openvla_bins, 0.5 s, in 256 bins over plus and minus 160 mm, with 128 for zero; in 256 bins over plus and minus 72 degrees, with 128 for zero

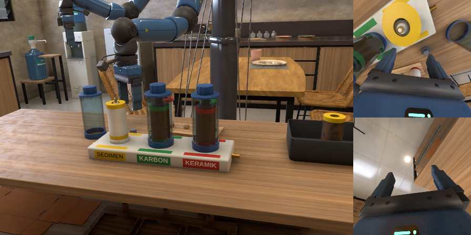R -497 -353 1454, 4 95 32, 39 28 -88, 94. L -146 -46 983, 4 95 31, -59 -23 78, 78. Base. Camera 409, -4 -95 -32

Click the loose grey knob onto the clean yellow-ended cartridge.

128 128 128 128 128 128 255 123 168 196 129 134 130 212 128 128 128
